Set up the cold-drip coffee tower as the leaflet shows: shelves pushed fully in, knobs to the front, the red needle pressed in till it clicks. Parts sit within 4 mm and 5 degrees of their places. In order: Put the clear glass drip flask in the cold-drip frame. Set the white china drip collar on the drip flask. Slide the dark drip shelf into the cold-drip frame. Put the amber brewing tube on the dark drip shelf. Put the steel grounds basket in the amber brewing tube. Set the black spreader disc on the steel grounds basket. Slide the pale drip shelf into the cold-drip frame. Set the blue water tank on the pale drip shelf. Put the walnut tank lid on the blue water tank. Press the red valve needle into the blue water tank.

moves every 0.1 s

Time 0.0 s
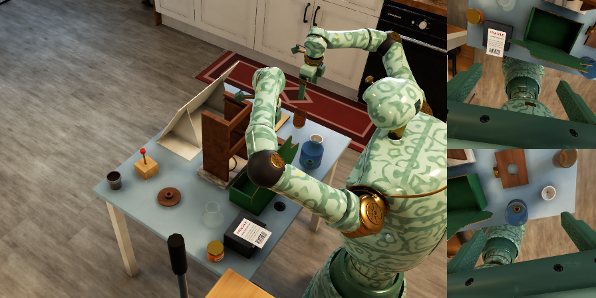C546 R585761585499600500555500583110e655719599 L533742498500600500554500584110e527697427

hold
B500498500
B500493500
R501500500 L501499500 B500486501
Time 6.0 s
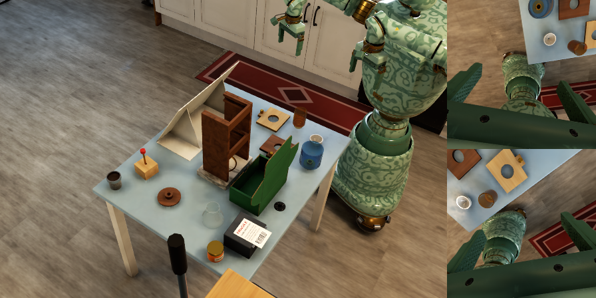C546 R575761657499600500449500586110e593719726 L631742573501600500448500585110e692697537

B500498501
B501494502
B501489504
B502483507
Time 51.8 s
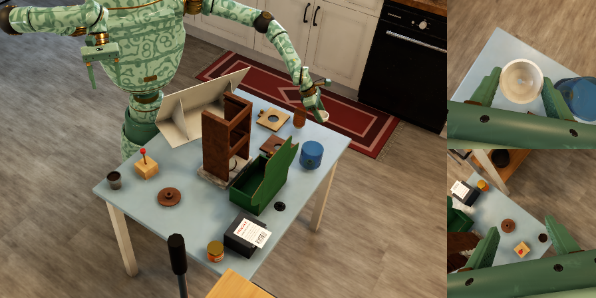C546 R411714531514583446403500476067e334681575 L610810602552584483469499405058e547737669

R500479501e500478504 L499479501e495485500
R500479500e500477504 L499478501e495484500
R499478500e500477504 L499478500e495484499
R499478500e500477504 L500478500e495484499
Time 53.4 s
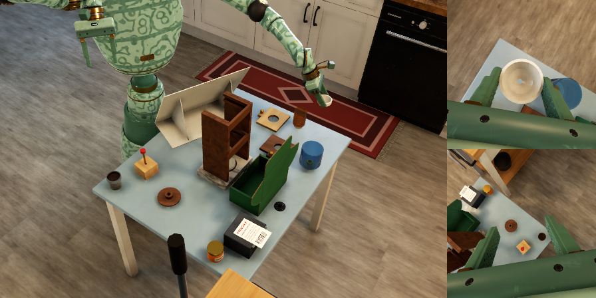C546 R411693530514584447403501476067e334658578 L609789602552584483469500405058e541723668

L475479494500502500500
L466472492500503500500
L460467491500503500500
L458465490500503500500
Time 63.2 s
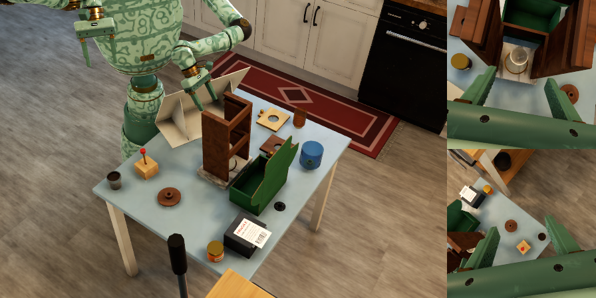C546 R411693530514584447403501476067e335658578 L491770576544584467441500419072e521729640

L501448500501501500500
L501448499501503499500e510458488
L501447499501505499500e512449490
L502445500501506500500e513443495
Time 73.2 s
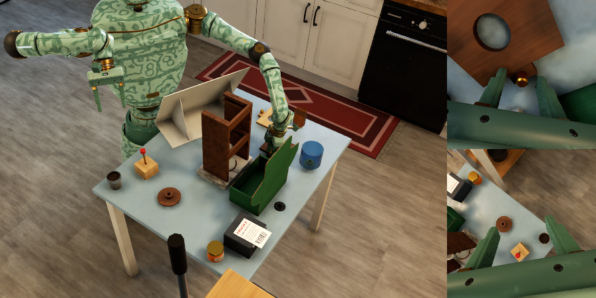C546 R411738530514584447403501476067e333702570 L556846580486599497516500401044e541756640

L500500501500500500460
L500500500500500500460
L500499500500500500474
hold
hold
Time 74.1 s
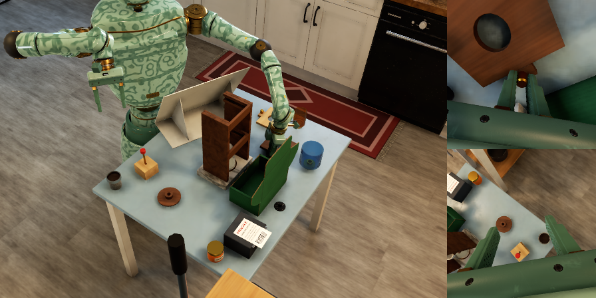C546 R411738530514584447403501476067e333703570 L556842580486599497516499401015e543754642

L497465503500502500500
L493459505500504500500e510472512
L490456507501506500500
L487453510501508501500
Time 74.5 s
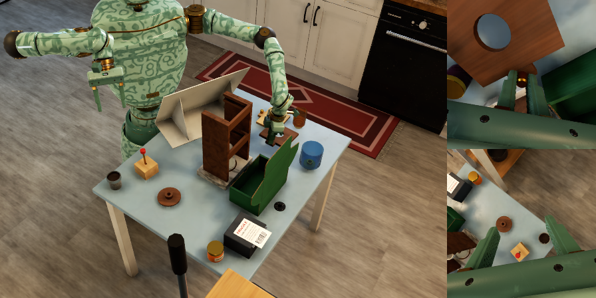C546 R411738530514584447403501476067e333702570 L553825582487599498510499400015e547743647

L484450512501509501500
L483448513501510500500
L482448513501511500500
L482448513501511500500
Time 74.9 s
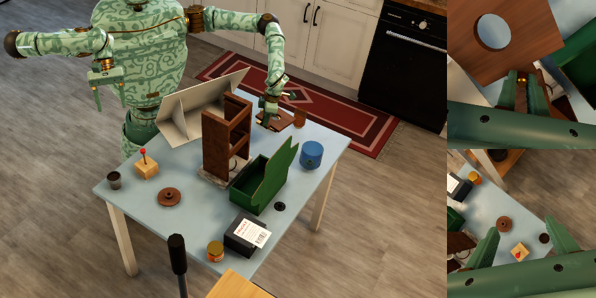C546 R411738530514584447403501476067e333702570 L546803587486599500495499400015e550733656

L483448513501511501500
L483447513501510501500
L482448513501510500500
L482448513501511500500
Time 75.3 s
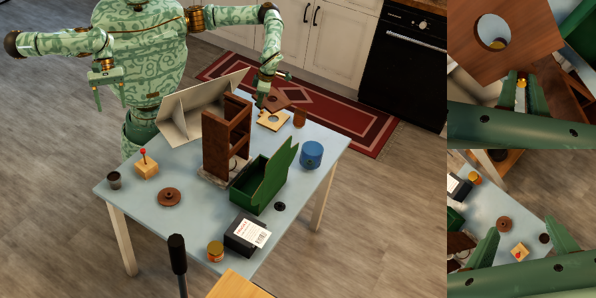C546 R411738530514584447403501476067e333702570 L539782592486599502481499402015e550725663

L480449512501512500500e495475505
L475452510501514500500
L468455509501515500500
L461463506501517500500
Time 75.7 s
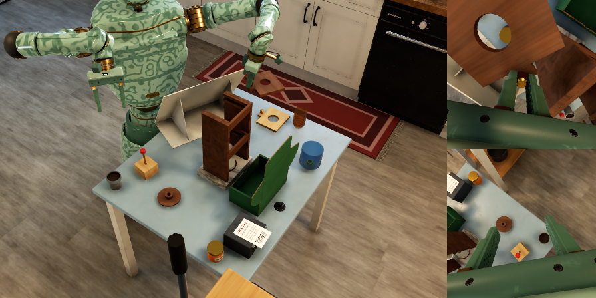C546 R411738530514584447403501476067e333703570 L528763596487599505462499408015e548715664

L456472503501519500500
L453482500501520500500
L451489497500520501500
L450495496500519501500
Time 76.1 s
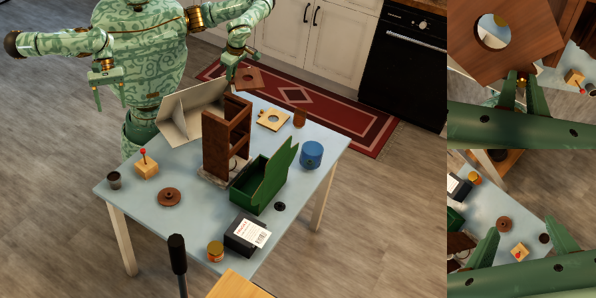C546 R411738530513584447403500476067e333702570 L508756596489599508437500422015e544708658

L449498495500519500500
L449500495500519500500
L449500495500520501500
L449500495500519501500
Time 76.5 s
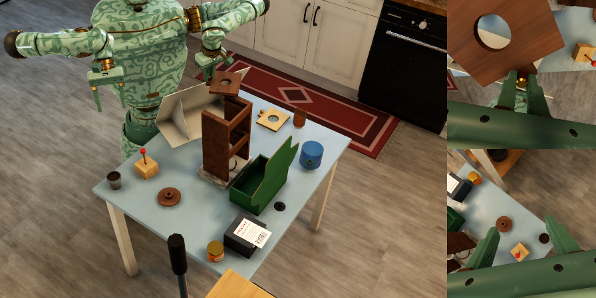C546 R411738530513584447403500476067e333702570 L488756594492599511418500442015e537704646

L449500494500519500500
L450499495500519500500
L453500496500519501500
L464501498500517501500
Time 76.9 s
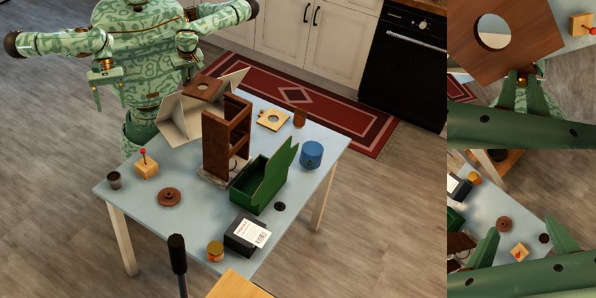C546 R411738530514584447403501476067e333702570 L468756592495599514406500467015e526702633

L477504501500514500500
L493517503500508500500
L505531503
L508538501e514529495
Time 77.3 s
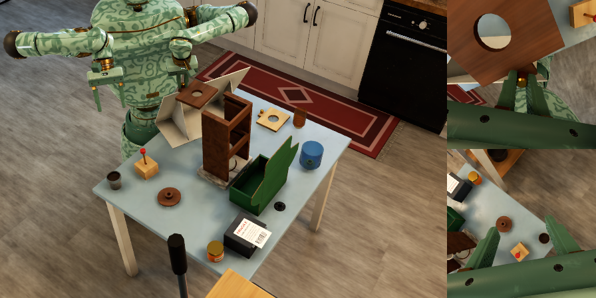C546 R411738530514584447403501476067e333703570 L466765592496599514403500476015e525706628

L505540500e511530493
Re500500500 L502540499e507527493
L502540499499500500500
L502540499
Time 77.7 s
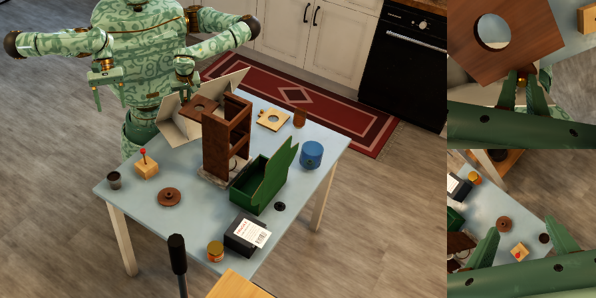C546 R410738530514584447403501476067e333703570 L467783592496599514403500476015e528718625

L502540499
L501539499
L501538499
L501531499
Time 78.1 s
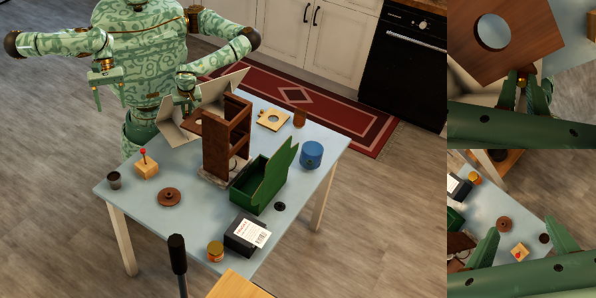C546 R411738530514584447403501476067e333703570 L468800591496599514403500476015e529729622

L501522500
L501511500
hold
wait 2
L500499500
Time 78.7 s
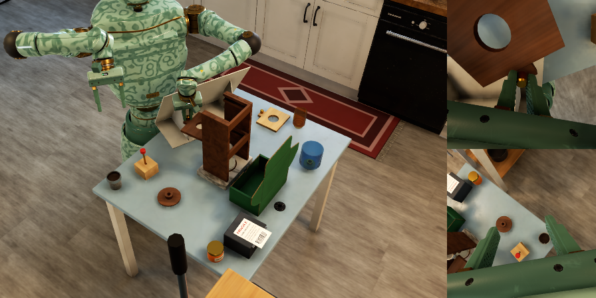C546 R411738530514584447403501476067e333703570 L468804591496599514403499476015e529733622

L501500498
L502501496
L502501496501500499500
L503500497
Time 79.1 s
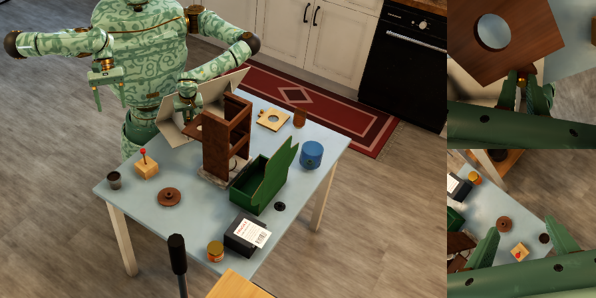C546 R411738530514584447403501476067e333703570 L469805590497599515403500476015e529734621

L503499497
L503499497
L502499497
L502499497
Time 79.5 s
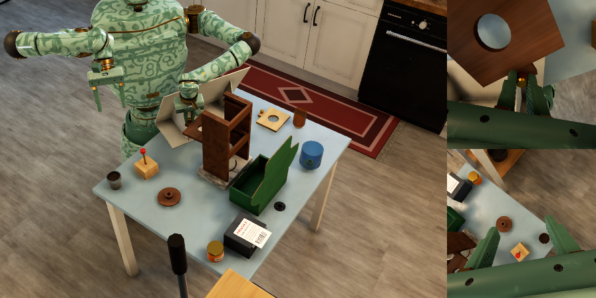C546 R411738530514584447403501476067e333703570 L470805588497599515403500476015e528734621

L503499497
L504499498
L504499498
L503499498
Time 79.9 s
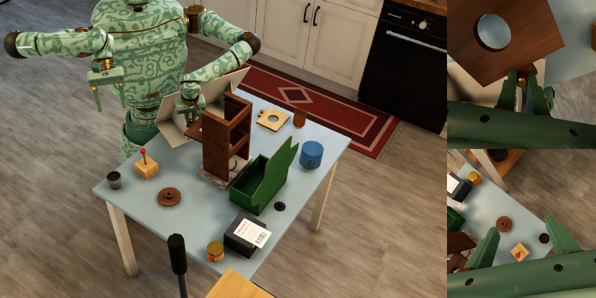C546 R411738530514584447403501476067e333703570 L472805587497599515403500476015e529734622

hold
hold
hold
L504499501499503500500
L508500501499506500500
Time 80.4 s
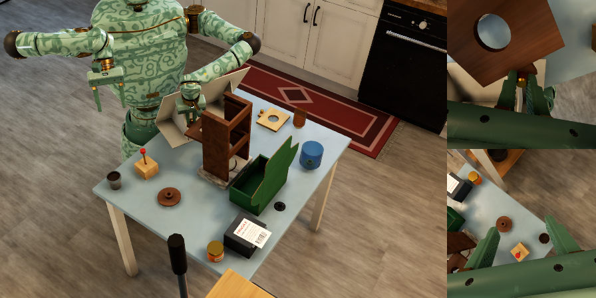C546 R411738530514584447403501476067e333703570 L472805587497599515403500477015e529734622

L511500499500505500500
L513500496500503500500
L515499493
L516500490500501500500
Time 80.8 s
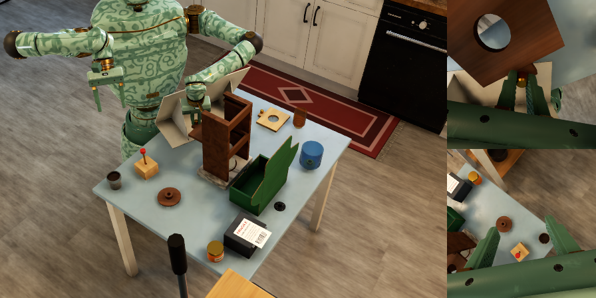C546 R411738530514584447403501476067e333703570 L478805585497599515402500483015e532735624

L516500489
L516500489
L516500489
L516500490
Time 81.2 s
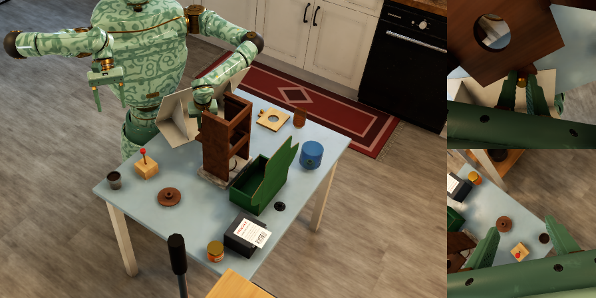C546 R411738530514584447403501476067e333703570 L485805580497599515401500483015e533736625

L515500490
L514500491
L511500493
L509500494
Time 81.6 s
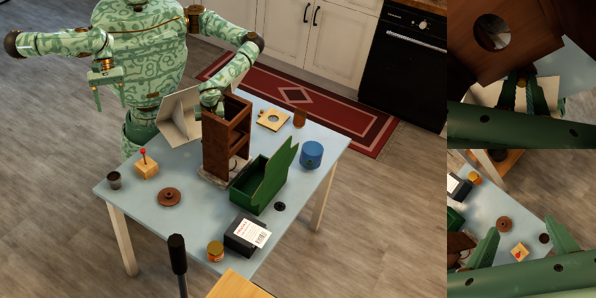C546 R411738530514584447403501476067e333703570 L491805576498599515401500483015e533737626

L507500495
L507500495
L507500496
L506500496
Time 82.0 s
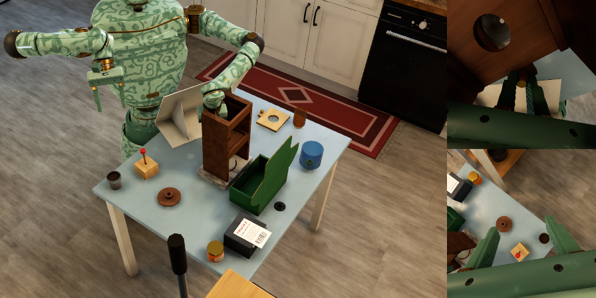C546 R411738530514584447403501476067e333703570 L494805574498599514401500483015e533737626

L504500498
hold
hold
hold
L501500500500500500500
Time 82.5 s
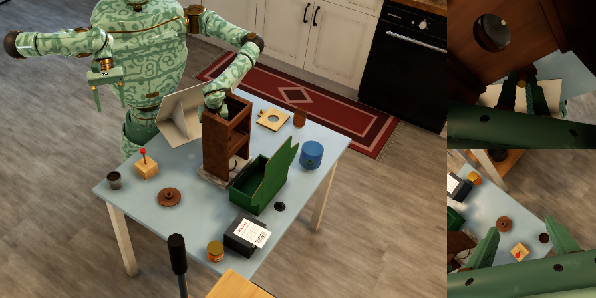C546 R410738530514584447403501476067e333703570 L494805574497599515401500484015e533737626

hold
hold
hold
L500500500
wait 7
L500500500500500500514
hold
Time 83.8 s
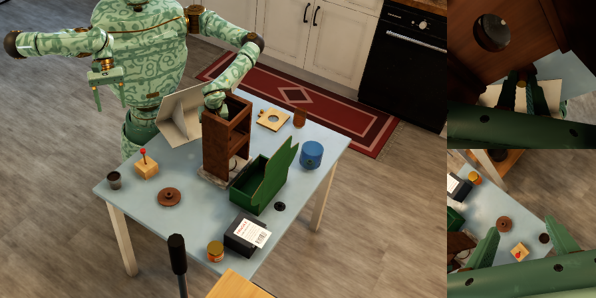C546 R411738530514584447403501476067e333703570 L494805574498599515401500484017e533737626

hold
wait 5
L500500502
hold
hold
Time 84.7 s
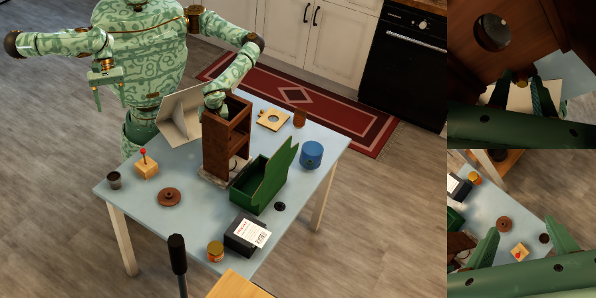C546 R411738530514584447403501476067e333703570 L494805574498599515401500484029e533737626

hold
L501492499
L501484499
L496478502
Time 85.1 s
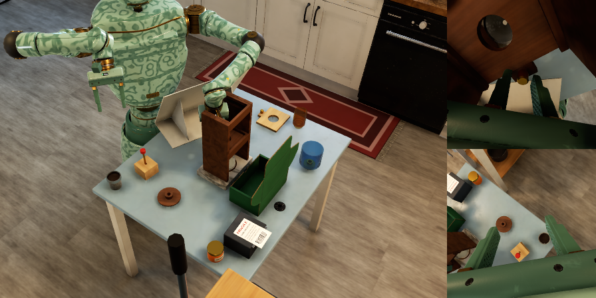C546 R411738530514584447403501476067e333703570 L494802574498599515401500483029e533735626

L489478509500499500500
L483479517500498500500
L481482526499497500540
L490487537499492500540
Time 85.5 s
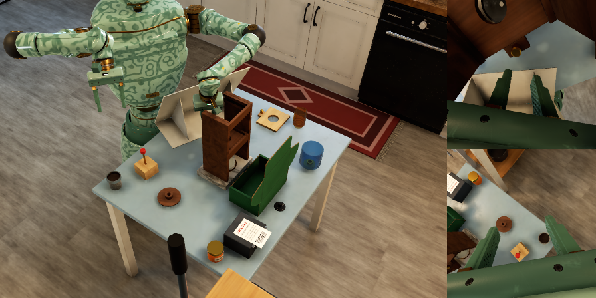C546 R411738530514584447403501476067e333703570 L488794580497599514402500481031e534729628

L503491546499487500540
L516495549499486500524
L525499547498488500500
L535503540498491499500
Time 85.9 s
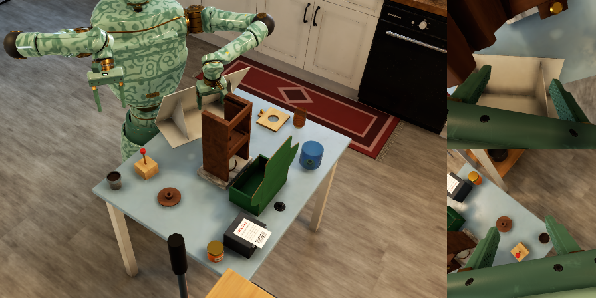C546 R411738530514584447403501476067e333703570 L493791599496599510407499464086e545726646

L543506532499495499500
L549509523499499499500
L552511515499502499500
L554512510498504499500
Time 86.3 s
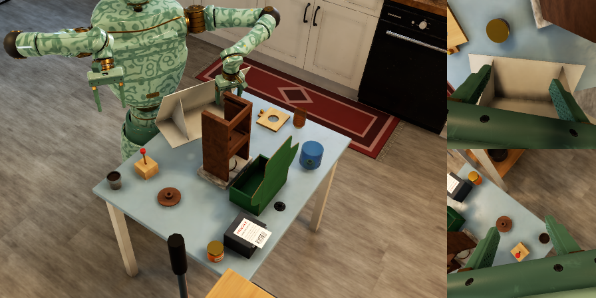C546 R411738530514584447403501476067e333703570 L513794609496600507408499461086e552731666

L555513509498504499500
L554513509498503498500
L554513510499502498500
L554514511499501498500
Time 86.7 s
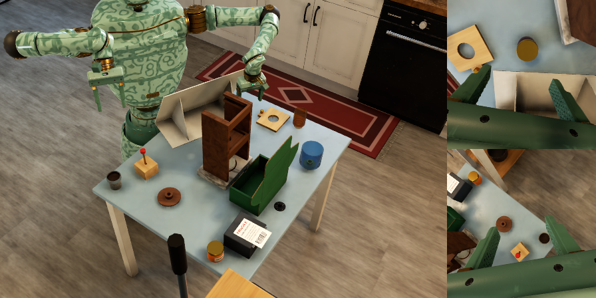C546 R411738530514584447403501476067e333703570 L535800613497600504406499465086e553736680

L554514512498500499500
L553514513498499499500
L553514515499498499500
L552515516499497498500
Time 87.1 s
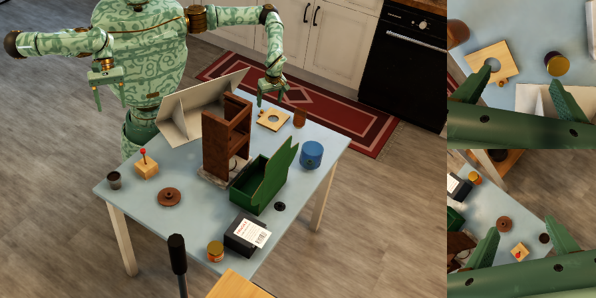C546 R411738530514584447403501476067e333703570 L557806618497600502407498464086e553739687

L552515516499496498500
L552515517499495499500
L552515517499495499500
L550514516499496498500
